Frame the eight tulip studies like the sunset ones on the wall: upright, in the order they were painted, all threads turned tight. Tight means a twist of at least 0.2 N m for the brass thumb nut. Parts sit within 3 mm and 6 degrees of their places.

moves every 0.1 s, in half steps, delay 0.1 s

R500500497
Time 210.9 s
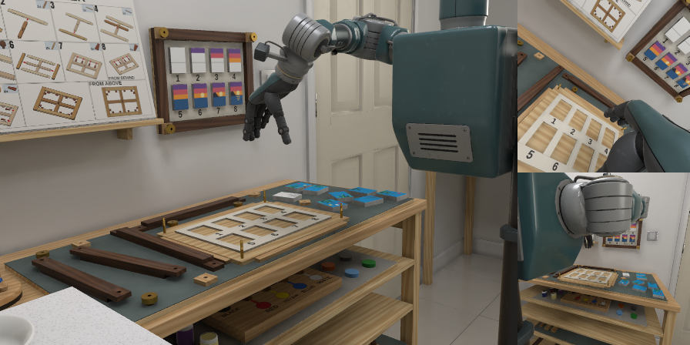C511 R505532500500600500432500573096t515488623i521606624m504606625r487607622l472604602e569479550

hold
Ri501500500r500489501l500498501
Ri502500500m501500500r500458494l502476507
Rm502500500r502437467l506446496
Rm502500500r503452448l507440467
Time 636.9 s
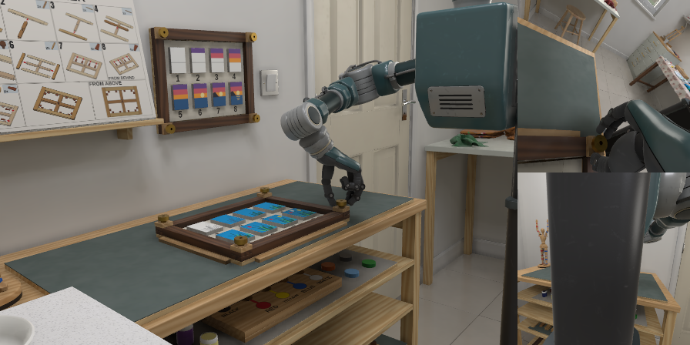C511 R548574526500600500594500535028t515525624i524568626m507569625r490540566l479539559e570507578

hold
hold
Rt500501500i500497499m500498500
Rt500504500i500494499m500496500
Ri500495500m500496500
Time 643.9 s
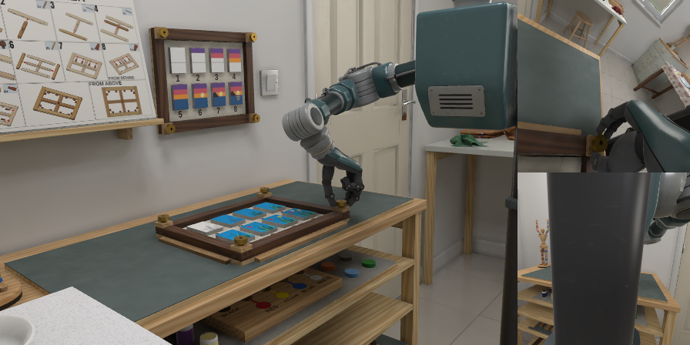C511 R548574526500600500593500537025t515527624i524567625m506566625r490540566l478539560e570509578

Rt499500500i500499500m500499500
Rt500507498i499496498m500497498r500500499l501501499
Rt501513496i499494498m500494497r500500497l501500497
Rt502517495i499492498m499492497l501500497
R502500499500502500500t502515495i499492498r500500497l501500497
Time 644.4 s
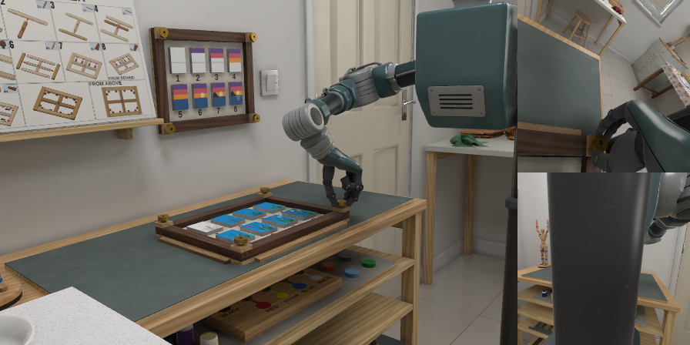C511 R548574526500600500593500537018t515530624i524564625m507564625r490540564l479539558e570509578

R502500499500528500500t501515495i499491497r500500497l501500497e506488511
R502500499500568500500e520490527
R502500499500594500500r500500497l500500498
R502500499500600500500e550518547
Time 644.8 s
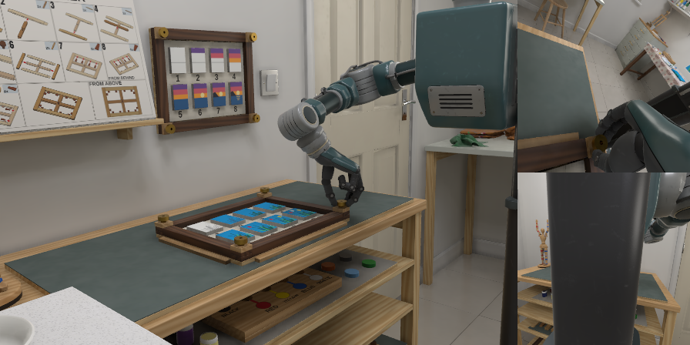C511 R548574526500600500600500506017t514530624i524563625m506563625r490540560l479539555e571508580

R502498499498600501500i498492498r500501497l500501498
R502500499498600501500
R502500499500600500500
R502500499500600500500t503516496r499501499l500501499
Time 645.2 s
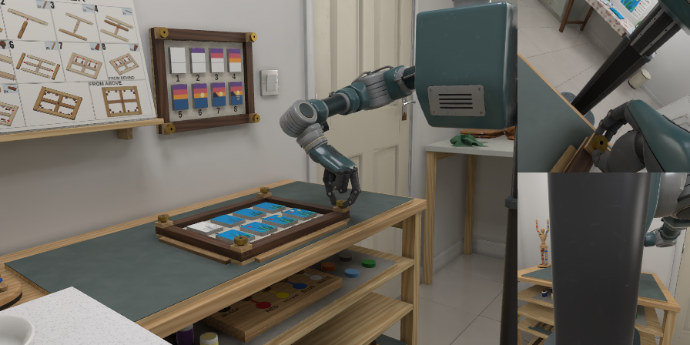C511 R548574527500600500579500438017t514530624i524563625m506563625r490541557l479540552e583512590

R502500499500600500500
R502500499500600500500
R502500499500600500500t504516495r500502499l500501499
R502500499501600502500e579494533
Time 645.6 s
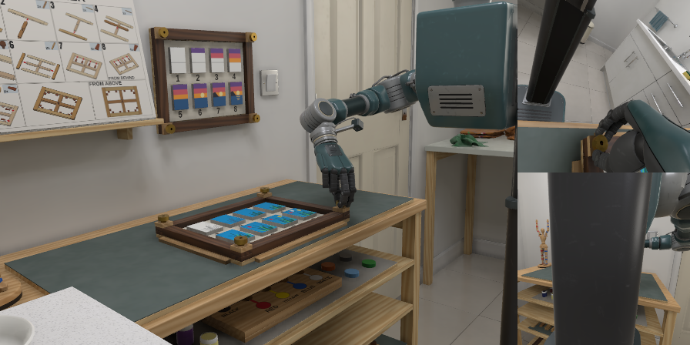C511 R549574527501600500518500402017t514530624i524563625m506563625r490541557l478541552e600515600

R500500497501600502500
R502500496500596500500e571526512
R504500495498596501500e579580489
R502502496501598502500e568596474
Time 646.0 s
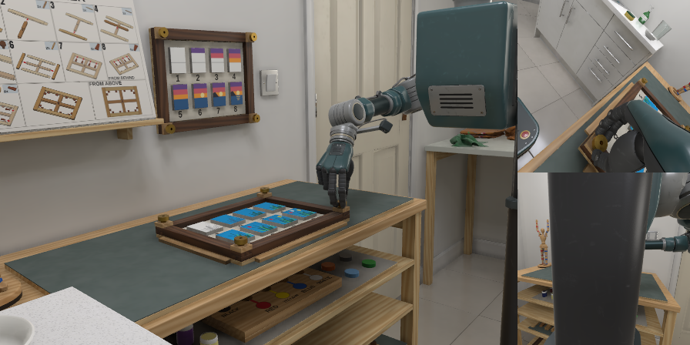C511 R549574527501600500449500414017t515531624i524564625m506563625r490543556l478542551e615517605

R502500496503602500500
R500500497503602500500
R499500496501602502500
R499500496501602502500
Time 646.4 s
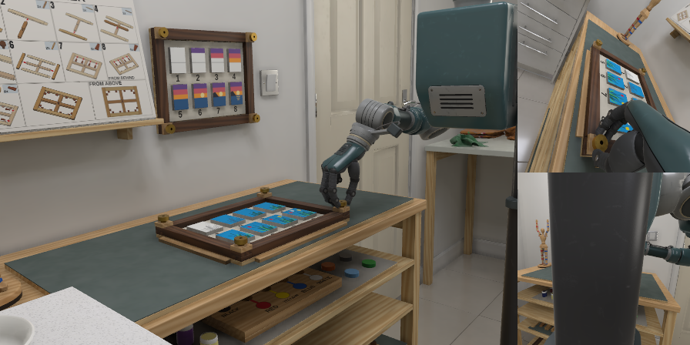C511 R549574526500600500405500469017t515531624i524564625m505563625r490543556l478542551e625534598

R499500496502594499500e461572434
R500500497502582499500e451552441
R500500497503556500500
R500500497503528500500
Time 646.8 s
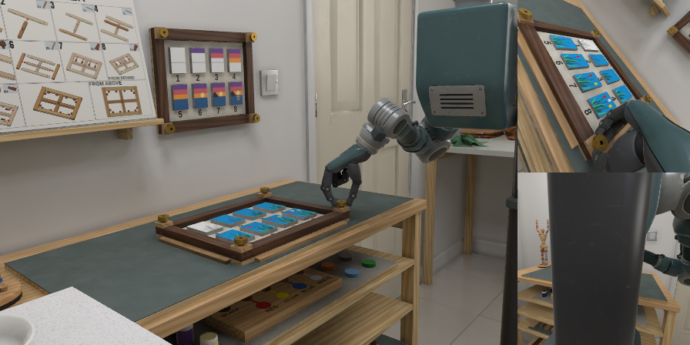C511 R549574526499600499405500531017t515531624i524564625m505563625r490543556l478542551e619549586

hold
hold
R499500498502486499500t502511497i499494498m500495498
R499500498502468499500t500503499i500498499m500498499
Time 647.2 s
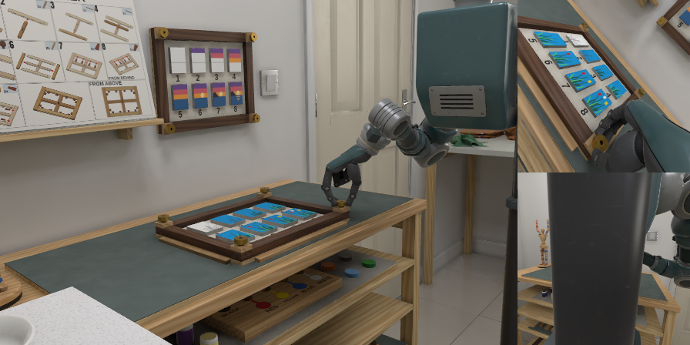C511 R549574526499600500407500536017t515531624i524564625m505563625r490543556l478542551e617551583

R500500497502440499500t500499500i500501500m500501500e529450553
R500500497500416500500i500501500m500502500
R500500497500404500500t500499500i500502500m500502500
R500500497500402500500t499498500i500502500m500503500
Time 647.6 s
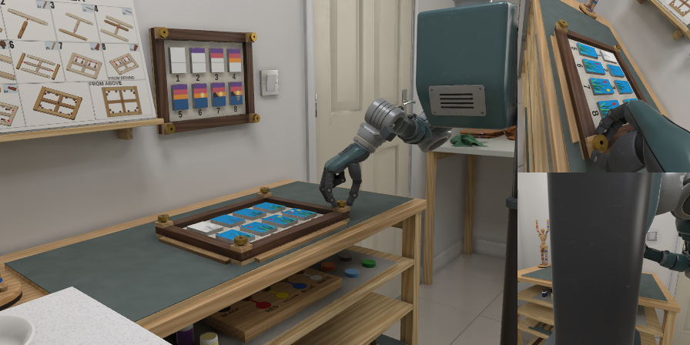C511 R549574526500600500401500490022t516529624i524566625m505565625r490543556l478542551e622542592

R500498497499402498500t499497500i500503500m500503500
R499498498497402500500t500498500i500502500m500502500
R497498500498404501500t500499500
R497500500500404500500r500500503l500499501
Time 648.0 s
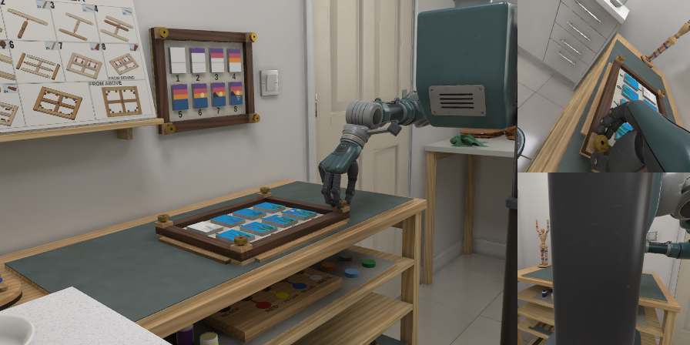C511 R549574526500600500431500428027t515526624i524568625m505568625r490543556l478542551e622526602

R499500498499402498500t500499500m501501500r500499504l501498505
R500500497499402498500r500498507l500498504
R500498497500402500500r500499504l501499506
R499498496500402500500r500500503
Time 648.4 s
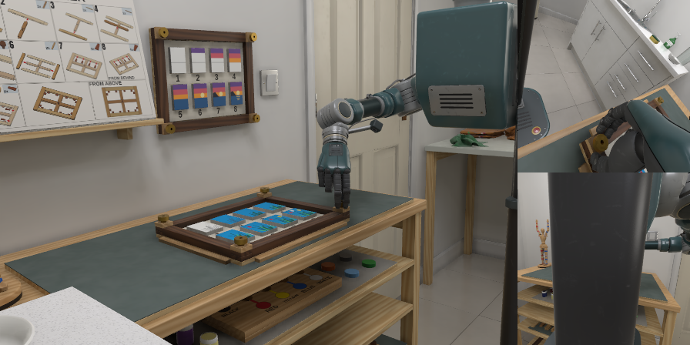C511 R549575527500600500494500400028t515526624i524568625m506569625r490541562l478540555e611518603

R499500496500402500500r500500502l501500503
R499500496500402500500r500500502
R500500497502402499500l500500501e418486456
R500500497502402499500r500499501
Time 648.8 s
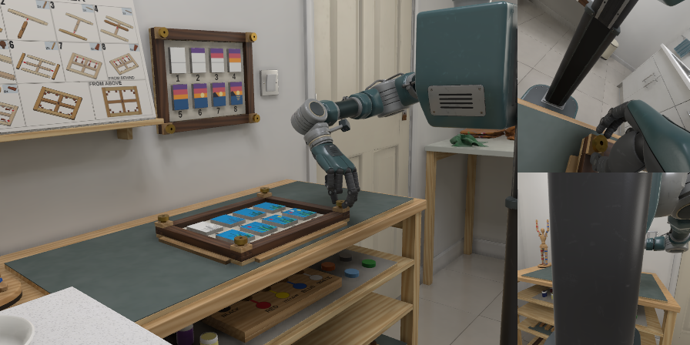C511 R549574527500600499560500420028t515526624i524568625m506569625r490541565l479539559e595518596

R500500497502402499500
R502500496502402499500r500499501e434482452
R500500497501402502500e439470455
R498500497501406502500e442450459
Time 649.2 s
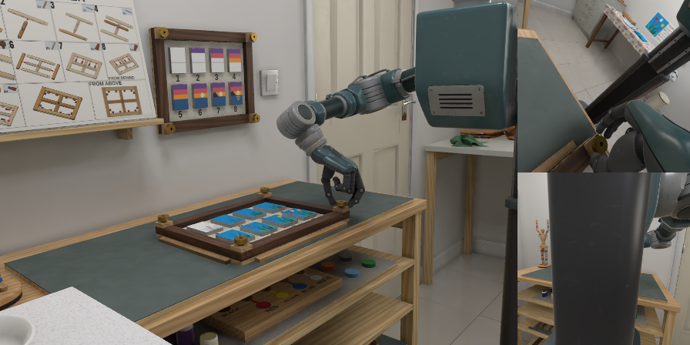C511 R549574527500600500598500479028t515526624i524568625m506569625r490540566l479539559e579514586

R500500497502416499500
R500500497502430499500e474496472
R502500499500458500500
hold
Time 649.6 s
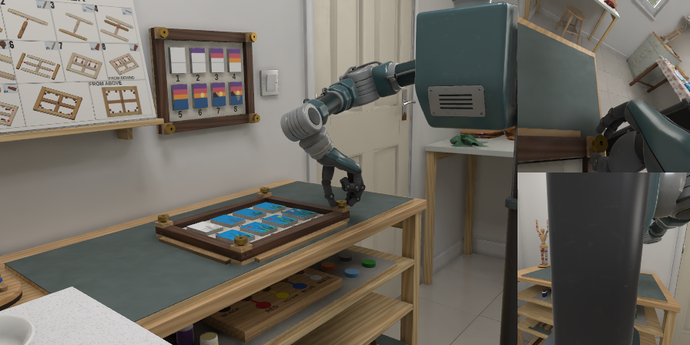C511 R549575526500600500594500535028t515526624i524568625m506569625r490540566l479539559e570508578

hold
R500500497
Rt500502500i500497500m500497500
Rt500504500i500495500m500495500
Ri500495500m500495500
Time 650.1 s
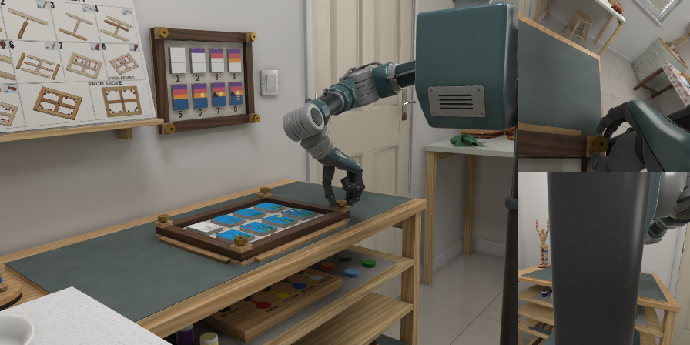C511 R549574527500600500593500537027t515526624i524568625m506568625r490540566l479539559e570509578

Rt500503500i500495500m500495500
Rt500498500i500495500m500495500
Rt500504499i499498499m500498499
Rt501511497i499496498m500497498r500500498l500500498
Rt501518495i498494497m499494497r500500497
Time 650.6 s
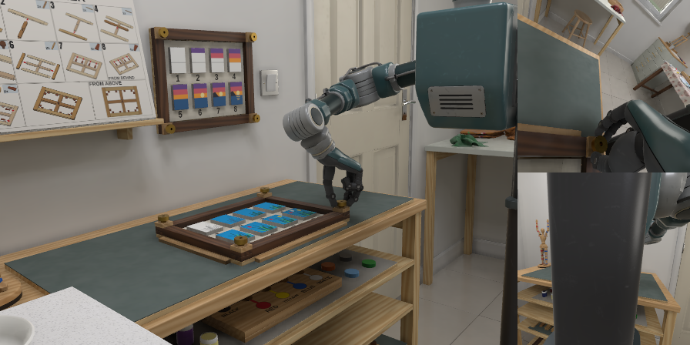C511 R549574527500600500593500537020t515527624i524562626m506563626r490540566l479539559e570509578

R500500497500506500500i499493498r500500497l501500497
R500498497500540500500i499492498m500492497r500500497e507486512
R500498497500576500500r500500497l501501498
R500498497500596500500m500493497r500500497l500500498e541510542
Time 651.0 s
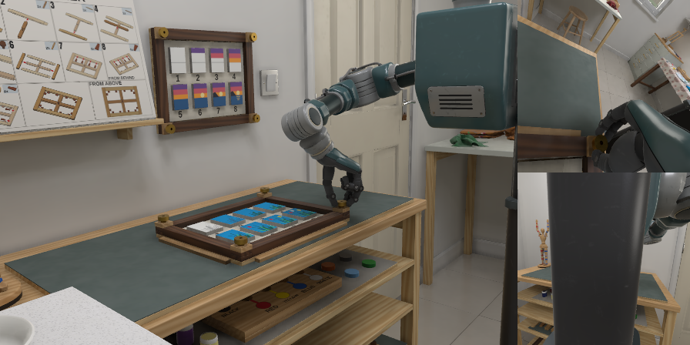C511 R548575526500600500597500526018t515530624i524563625m506563625r490540562l479539556e570508579

R500500497500600500500t502515496r500500497l500500498
R500498497500600500500
R500498497500600500500r500501497l500501498
R502500499498602501500
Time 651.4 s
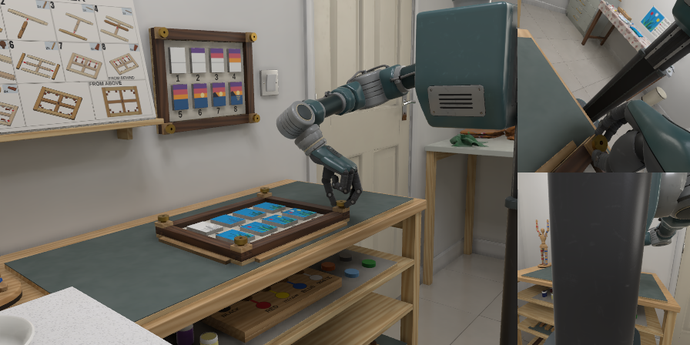C511 R548574526500600500590500457017t515530624i524563625m506563625r490540559l479540554e580512588

R502500499498600501500
R500500497500600500500i498491497r500501499l500501498
R500500497500600500500e583502541
R500500497500600500500
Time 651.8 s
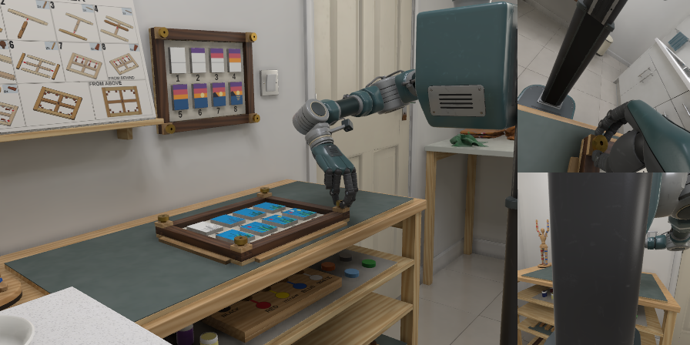C511 R549575526500600500538500408017t514530624i524562625m506563625r490541557l478541552e597516598

R500498497500600500500t503516495r499502499
R500500497500600500500
R502500496498596501500e576544505
R502500496498598501500e578590482
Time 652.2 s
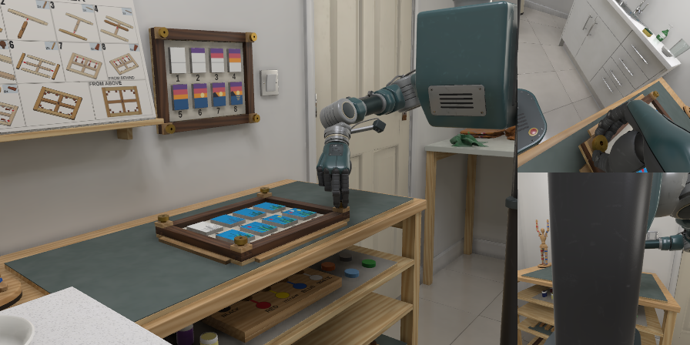C511 R549575526501600500468500405017t514530624i524562625m506563625r490543556l478542551e612515604

R502500496500600500500e563596471
R500500497502602499500t505515496i498492498m500492497
R499500496503602500500
R499500496501602502500
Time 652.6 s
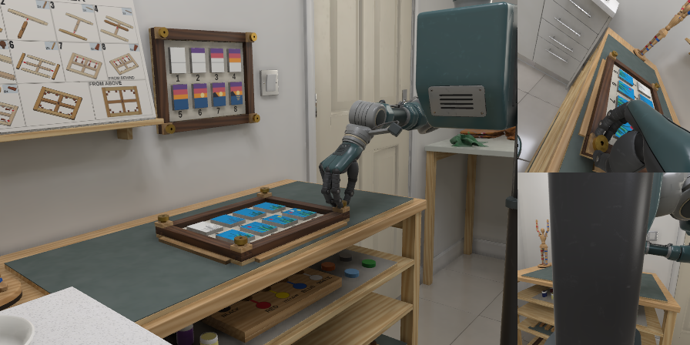C511 R549574526500600499414500449017t513530624i524562625m506564625r490543556l478542551e625532600

R500500497501602502500
R500500497502592499500t507516495e459566435
R500500497502578499500
R500500500502548499500e465526463
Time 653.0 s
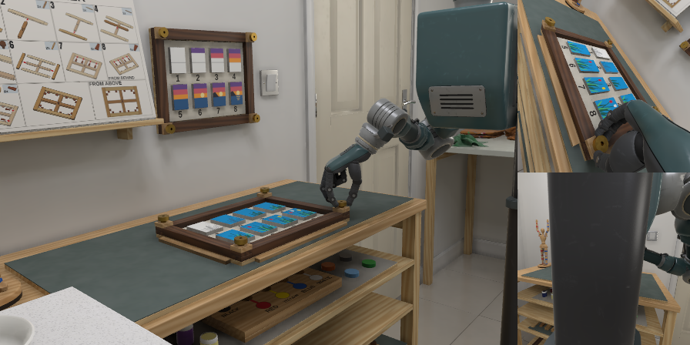C511 R549574526499600499401499516018t512530624i524562625m507564626r490543556l478542551e621548587

R500500500502520499500
Rt505515496i499495498m499488495
R502500499
Rt504512496i499496498m499491496
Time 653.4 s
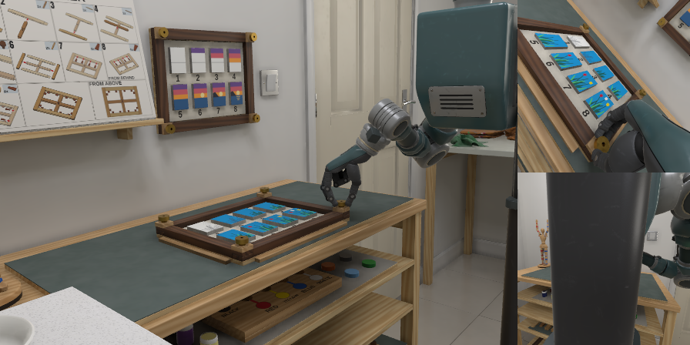C511 R548574526499600499407499537017t515531624i524560625m507565626r490543556l478542551e617552583

R502500499502490499500t501505499i499498500m500496499
R502500499502474499500t500499500i499500500m501500500
R502500499502450499500t500499500i500501500m500501500
R502500499502428499500t500498500i500502500m500502500
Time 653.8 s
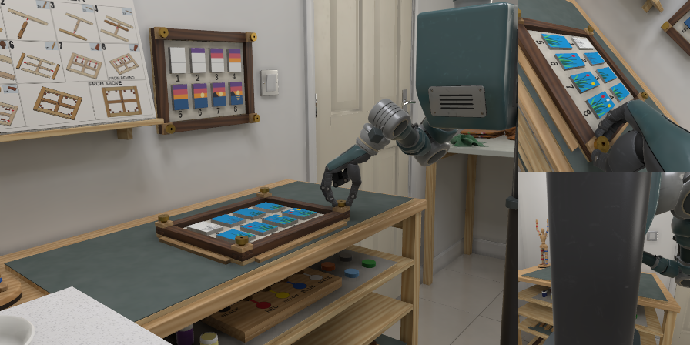C511 R549574526499600500404499529019t515530624i524561625m507566626r490543556l478542551e618550585

R502500499500424500500t500498500i500502500m500502500e533432561
R500500497500432500500t500497500i500503500m500503500
R499500496499458498500
R499500496499482498500t500499500i500502500r500499501l500500501
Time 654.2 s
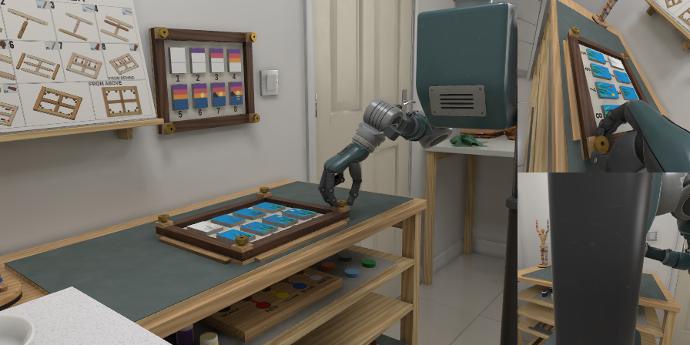C511 R549574526499600500402499481024t515527624i524564625m507568626r490543556l478542551e624538595

Ri500503500r500498504l500499504
Rm500499499r500499503l501497504
Rt500502500i500497500m500496499r500498509l501498508
R500500500t500504500i500495500m500494499l501499506
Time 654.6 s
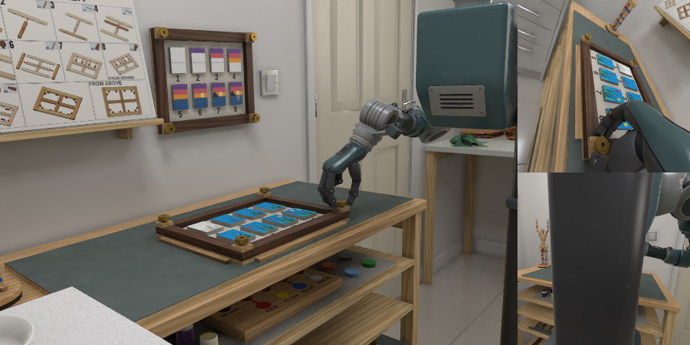C511 R549574526500600500404500473028t515526624i524568625m507569626r490542559l478540554e624537597

R501500502i500495500
Rt499504500i500495500m500495500
R502500499500504500500t499500500i500499500m499500500
R502500499500526500500t500509497i499495498m499495498r500500499l500500499
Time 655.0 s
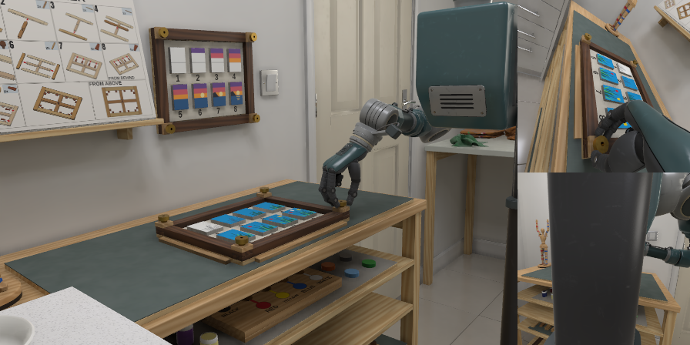C511 R549574526500600500404500473020t516529624i524563626m507565625r490540566l479539560e624536597

R502502499500550500500t502520493i498490496m499490495r500500497l501500497
R500500497500564500500t503527490i497485495m499485494
R499500498502568499500r500500497l501501497
R499500498503570500500m500485494r500500497l501500497
